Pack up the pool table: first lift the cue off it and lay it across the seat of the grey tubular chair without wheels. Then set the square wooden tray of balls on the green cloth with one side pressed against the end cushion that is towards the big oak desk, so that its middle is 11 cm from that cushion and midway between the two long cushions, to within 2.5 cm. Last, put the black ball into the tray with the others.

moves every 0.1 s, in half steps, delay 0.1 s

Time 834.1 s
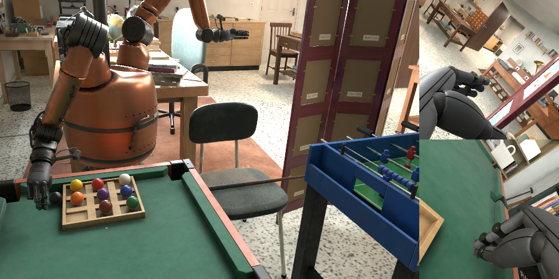C523 R401640452501596471518471406000t512535604i519541605m506543605r492535552e423535499 L550550705599498485484492402080t513510603i518411604m503411605r489410602e472483671

Rt500503498
hold
Rt501504498
Rt501504499
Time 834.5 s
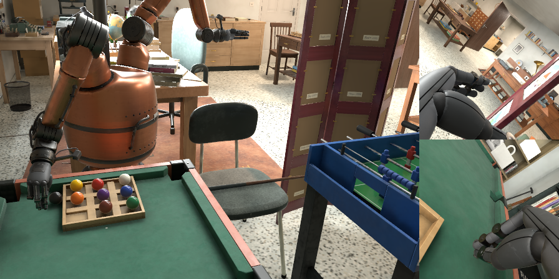C523 R401640452501596471518471406000t512534604i519540605m506542605r492535552e423535499 L550550705599498485484492402080t513510603i518411604m503411605r489410602e472483671

Rt500498500i502508502m500505501
Rt500484501i503521503m500514501r500499502
Rt500474501i502528502m500527501r500499503
Rt500475500i501526500m499521500r500499503
Rt501485499i499517497m500517499r500500502
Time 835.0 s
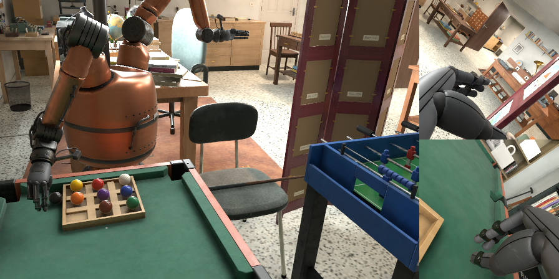C523 R401640452501596471518471406030t512517605i521559608m506560606r492534554e423535499 L550550705599498485484492402080t513510603i518411604m503411605r489410602e472483671

Rm500508499
Ri499504499
Rt500499500
hold
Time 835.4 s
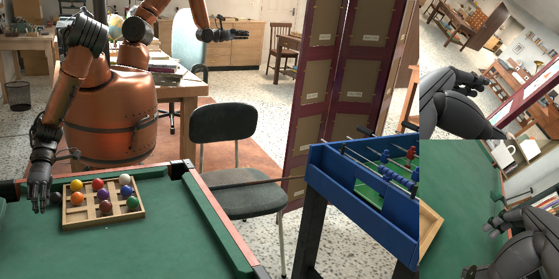C523 R401640452501596471518471406052t513507604i520572606m506572605r492534555e423535499 L550550705599498485484492402080t513510603i518411604m503411605r489410602e472483671

R498498502
R498496514
R498494530500498500500
R496490549500496502500
R494486567500494502500
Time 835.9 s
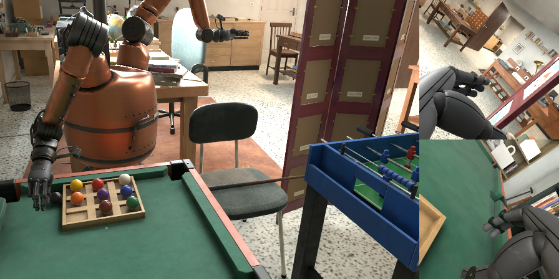C523 R400638458501596471519471406053t512507604i520572606m506572605r492534555e424534499 L550550705599498485484492402080t513510603i518411604m503411605r489410602e472483671

R493484577500494500500
R491484582500494502500
R493484579500494502500
R494486571500494502500e506514501
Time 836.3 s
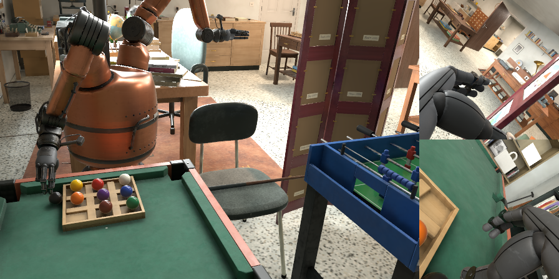C523 R398635474501596471524471407053t512507604i520572606m506572605r492534555e425533500 L549550705599498485484492402080t513510603i518411604m503411605r489410602e472483671

R494490555e508516501
R496494537500498500500
R498496518500498500500
R499498506
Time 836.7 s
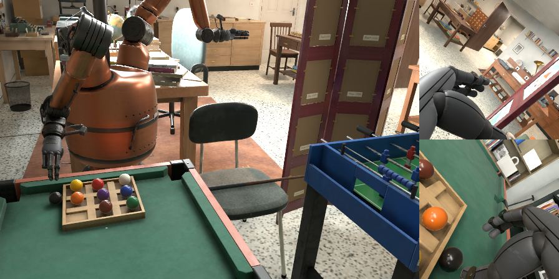C523 R397633484501596471526471408053t512507604i520572606m506572605r492534555e426536500 L550550705599498485484492402080t513510603i518411604m503411605r489410602e472483671

hold
hold
R500512496
R499524494
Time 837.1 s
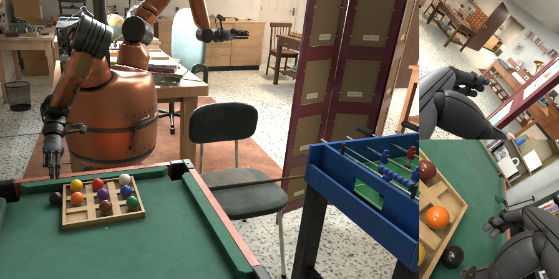C523 R397635484501596471526471408053t512507604i520572606m506572605r492534555e426537499 L550550705599498485484492402080t513510603i518411604m503411605r489410602e472483671

R501534492
R501538490
R501534490
R499530492
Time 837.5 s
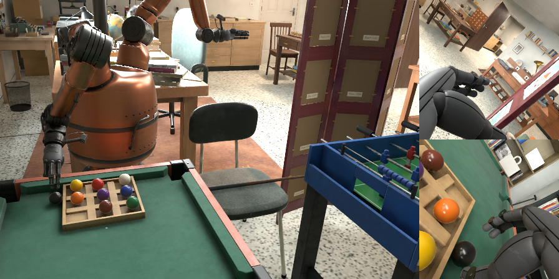C523 R397642482501596471526471408053t512507604i520572606m506572605r492534555e425544498 L550550705599498484484492402080t513510603i518411604m503411605r489410602e472483671

R499528492
R501526492
R499524494
R499520494
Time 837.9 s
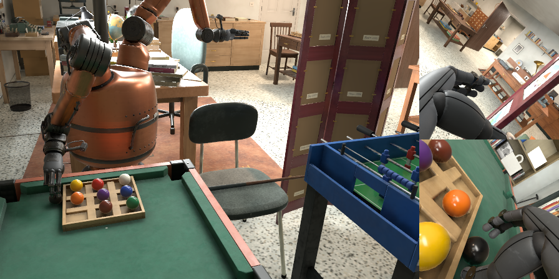C523 R397648481501596471526471408053t512507604i520572606m506572605r492534555e424549498 L550550705599498484484492402080t513510603i518411604m503411605r489410602e472483671

R500512496
hold
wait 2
R498500498
R498502496t500506500i500496500m500495500
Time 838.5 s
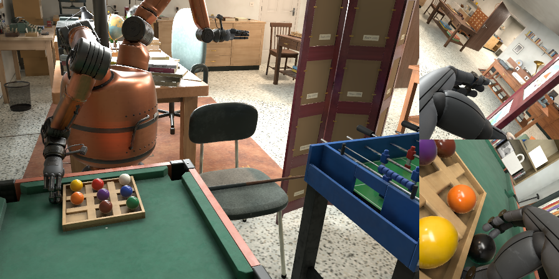C523 R397649480501596471526471408053t512507604i520572606m506572605r492534555e424550498 L550550705599498485484492402080t513510603i518411604m503411605r489410602e472483671

R498502496
Ri500496500m500495500
Rt500504500i500495500m500495500
Rt500504500i500495500m500495500
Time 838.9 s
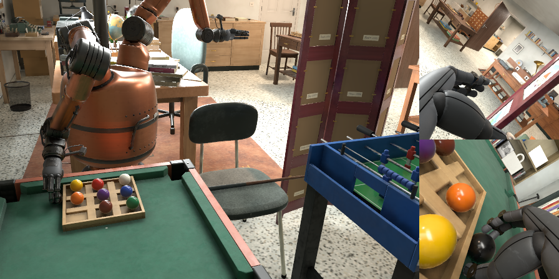C523 R397650479501596471526471408043t513512604i520568606m506567605r492534555e424550498 L550550705599498485484492402080t513510603i518411604m503411605r489410602e472483671

Rt500504500i500495500m500495500
Rt500504500i500494500m500495500
Rt500504500i500494500m500495500
Rt500499500i500499500m500499500
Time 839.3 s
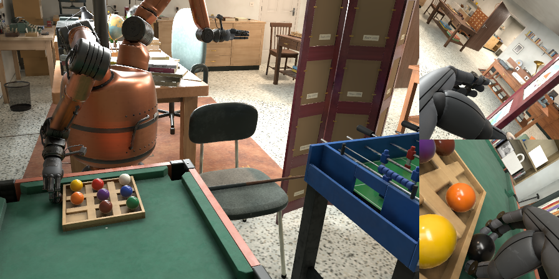C523 R397650479501596471526471408034t513515605i520562606m505562605r492534555e424550498 L550550705599498485484492402080t513510603i518411604m503411605r489410602e472483671

Rt501507499i499497499m500498499r500500499
Rt501514497i499494498m500495498r500500497
Rt502519496i499492498m500492497
hold
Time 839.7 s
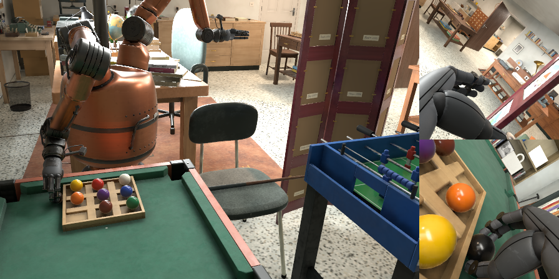C523 R397650479501596471526471408032t513516604i520561605m506561605r492534554e424550498 L550550705599498485484492402080t513510603i518411604m503411605r489410602e472483671

R500498500t501518496i499491498m499492498r500500498
Rr500500498
Rr500500498
hold
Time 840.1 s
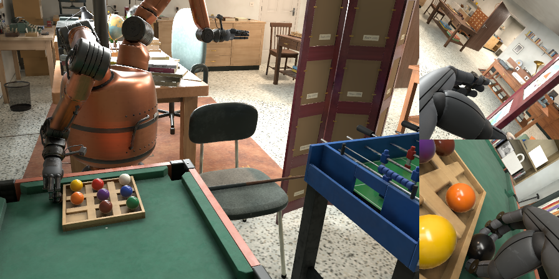C523 R397650479501596471526471408032t513516604i520561605m505561605r492534551e424550498 L550550705599498484484492402080t513510603i518411604m503411605r489410602e472483671

R500498500r500500498
R500486500
R500470500
R500458502r500501498
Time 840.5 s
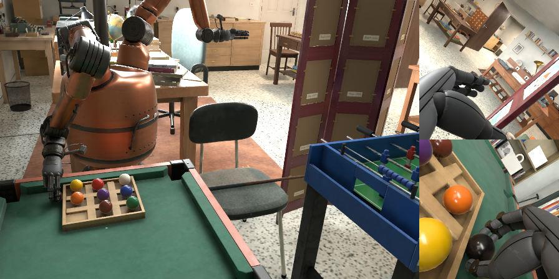C523 R397645479501596471526471408032t513516604i520561605m505561605r492534549e424547498 L550550705599498485484492402080t513510603i518411604m503411605r489410602e472483671

R500452502
R498458500e507460505
R500468500
R500484500r500501499
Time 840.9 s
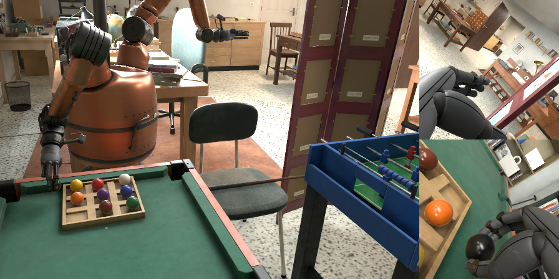C523 R397638480501596471526471408032t513516604i520561605m505561605r492535547e425539499 L550550705599498485484492402080t513510603i518411604m503411605r489410602e472483671

hold
hold
hold
R505498493502504498500
R514498486504508498500
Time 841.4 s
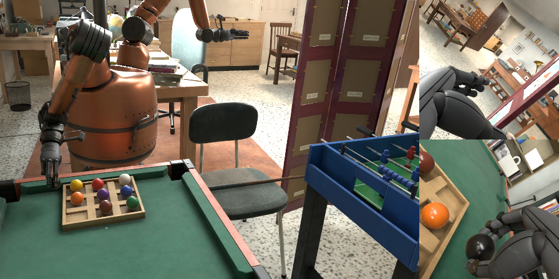C523 R397637479501596471526472408032t513516604i520561605m505561605r492536547e425537499 L550550705599498484484492402080t513510603i518411604m503411605r489410602e472483671

R523498477504514498500
R529496470505518495500
R538496463507522493500
R543496457509526493500
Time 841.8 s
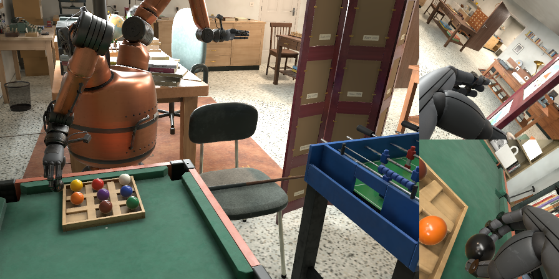C523 R404637473501597475512475404032t513516604i520561605m505561605r492536547e427530502 L550550705599498485484492402080t513510603i518411604m503411605r489410602e472483671

R547496454509528493500
R547496454509528493500
R543498459509526493500
R536500466507522495500
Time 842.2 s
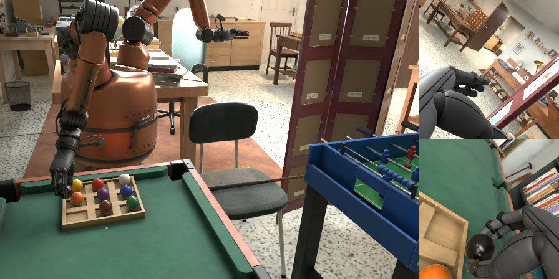C523 R413637464502598481493482402032t513516604i520561605m505561605r492536547e430523506 L550550705599498485484492402080t513510603i518411604m503411605r489410602e472483671

R529506474505518495500
R522514481505514495500
R514520486504508498500
R507524491502504500500
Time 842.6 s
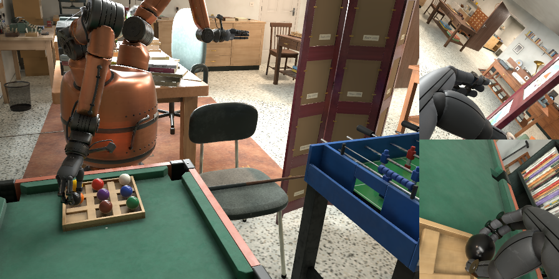C523 R419639459503599486480487403032t512516604i520561605m505561605r492536547e433524507 L550550705599498485484492402080t513510603i518411604m503411605r489410602e472483671

R504526496500502500500
R502528498
R500526500
R500522500t500513498i499493499m501494499
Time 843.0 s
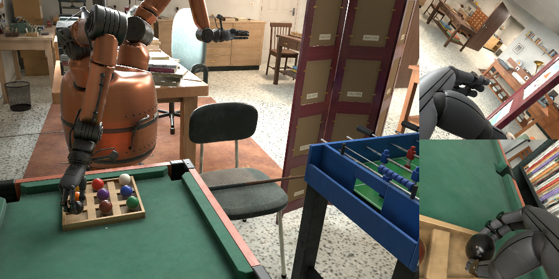C523 R420645458503599486478487403032t512516604i520561605m505561605r492536547e435530506 L550550705599498484484492402080t513510603i518411604m503411605r489410602e472483671

R498512500t500504500i500498500m500498500
Rt500499500i500501500m500501500
Rt500497500i500503500m499503500
Rt500495500i500505500m500505500
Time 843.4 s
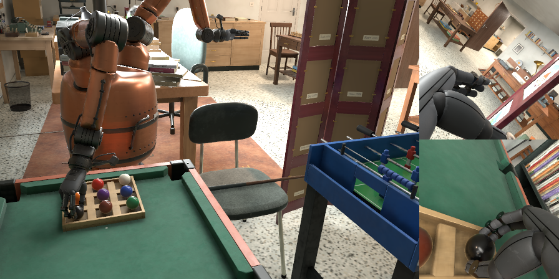C523 R420647458503599486478487403035t512515605i520562605m505562606r492536547e435532505 L550550705599498484484492402080t513510603i518411604m503411605r489410602e472483671

Ri500506500m500506500r500499504
Ri500504500m501504500r500498505
Rt501499500r500498506
Rr500499505
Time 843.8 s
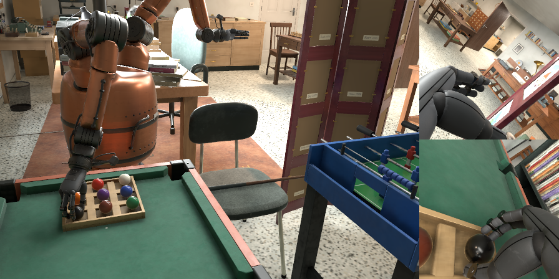C523 R420647458503599486478487403044t512511605i520567605m505568606r492534550e435532505 L550550705599498485484492402080t513510603i518411604m503411605r489410602e472483671

Rr500500504
hold
hold
R500486500
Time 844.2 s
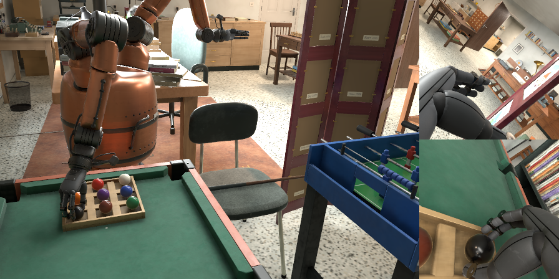C523 R420647458503599486478487403044t513511605i520567605m505568606r492534555e435532505 L550550705599498484484492402080t513510603i518411604m503411605r489410602e472483671

R500470500t500495500i499506500m500506500
R500456502t500487500i499513500m500513500
R499446506498500498500
R496436515492500499500i500508500
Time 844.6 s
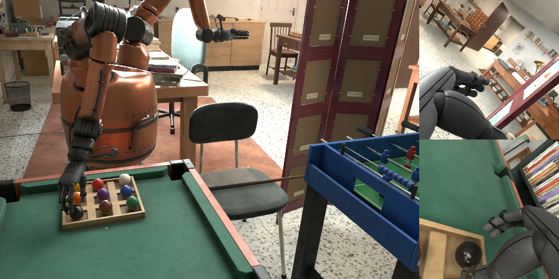C523 R420638459504599485478487403065t513501605i520578606m505578606r492534555e433523507 L550550705599498485484492402080t513510603i518411604m503411605r489410602e472483671

R494428521488502497500e501442526
R495420527485502496500
R494418531483500496500
R491426529483500496500
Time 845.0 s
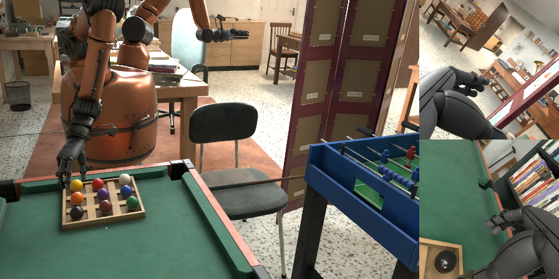C523 R419621464506597475477477405071t513498605i520581606m505580606r492534555e432509513 L550550705599498485484492402080t513510603i518411604m503411605r489410602e472483671

R493438525488500497500
R496454517492500497500
R497470510494500499500 L500500500
R499486506
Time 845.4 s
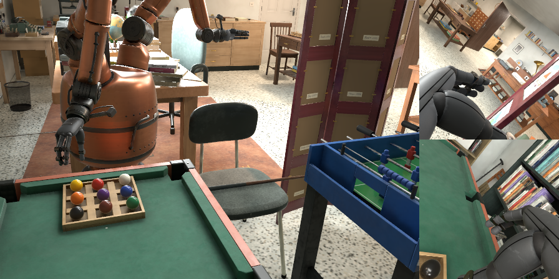C523 R418610468508594467477470407071t513498605i520581606m505580606r492534555e429501518 L549550705599498485484492402080t513510603i518411604m503411605r489410602e472483671

R500496502498500500500
hold
hold
hold
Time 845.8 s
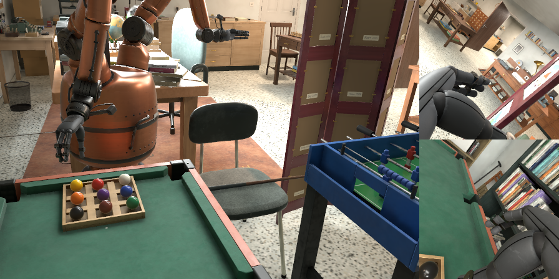C523 R418610468508594467477469408071t513498605i520581606m505580606r492534555e429501518 L550550705599498485484492402080t513510603i518411604m503411605r489410602e472483671

hold
hold
hold
hold
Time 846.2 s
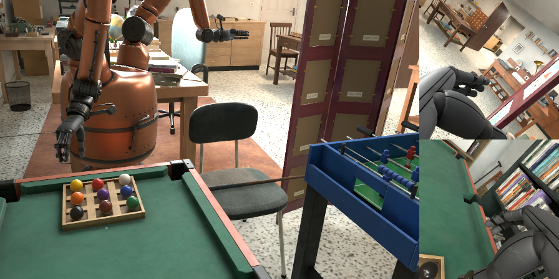C523 R418610468508594467477469408071t513498605i520581606m505580606r492534555e429501518 L550550705599498485484492402080t513510603i518411604m503411605r489410602e472483671

hold
hold
hold
hold
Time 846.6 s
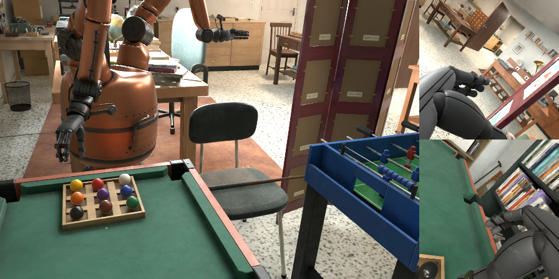C523 R418610468508594467477469408071t513498605i520581606m505580606r492534555e429501518 L550550705599498485484492402080t513510603i518411604m503411605r489410602e472483671

done
